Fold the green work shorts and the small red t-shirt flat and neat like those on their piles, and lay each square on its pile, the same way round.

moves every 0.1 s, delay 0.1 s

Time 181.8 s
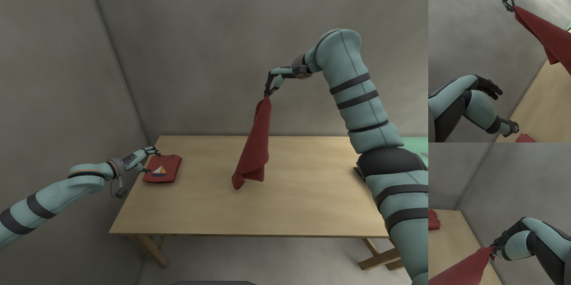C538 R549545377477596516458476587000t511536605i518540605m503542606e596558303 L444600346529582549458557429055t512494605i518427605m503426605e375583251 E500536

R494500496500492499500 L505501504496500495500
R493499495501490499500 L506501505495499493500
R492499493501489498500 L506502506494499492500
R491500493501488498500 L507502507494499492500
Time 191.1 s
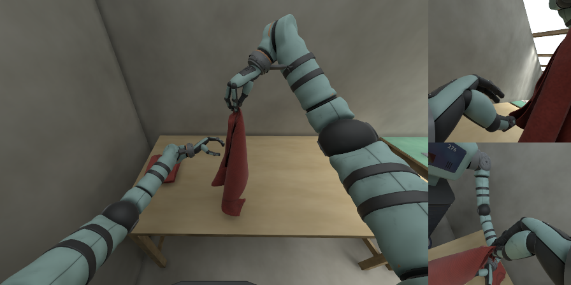C538 R518545348490599496408489463000t510537604i518539604m503542606e572546311 L509602367592520467462539416037t513486604i518436605m503435605e439601293 E500536

L515505492
L512503493
L509502495
hold
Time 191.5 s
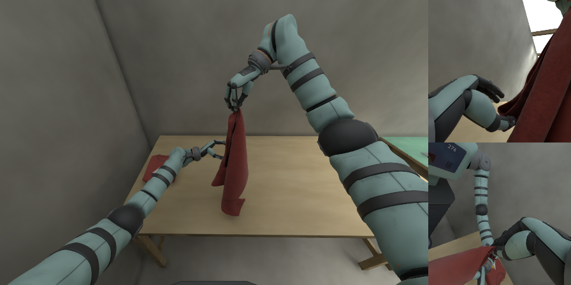C538 R518545348490599496408489463000t510537604i518539604m503542606e572546311 L516603364592520467462539416037t513486604i518436605m503435605e442603292 E500536

hold
hold
Lt500499500m500501500
Lt500495500i500504500m500505500
hold
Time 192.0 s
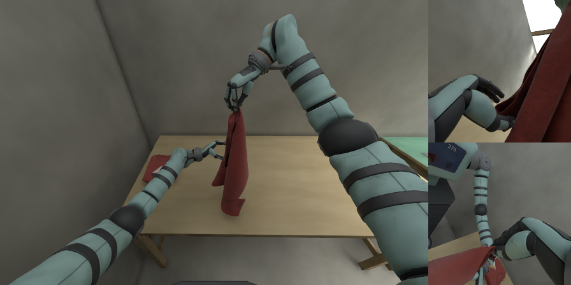C538 R518545348490599496408489463000t510537604i518539604m503542606e572546311 L517604364592520467462539416037t513485604i518436605m503436605e442604292 E500536

Lt500495500i500505500m500505500
Lt500496500i500504500m500505500
Lt500496500i500504500m500505500
Lt500496500i500504500m500505500
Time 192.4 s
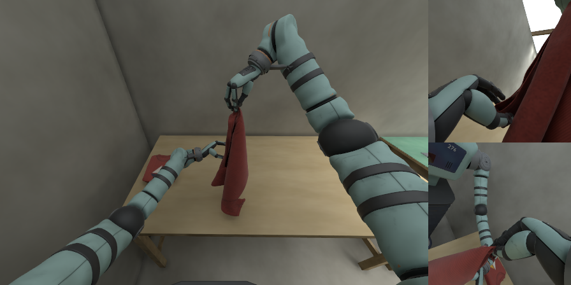C538 R518545348490599496408489463000t510537604i518539604m503542606e572546311 L517604364592520467462539416025t513480604i518442605m503443605e442603292 E500536

Lt500496500i500504500m500505500
Lt500496500i500504500m500505500
Lt500496500i500504500m500505500
Lt499496500i500504500m500506500
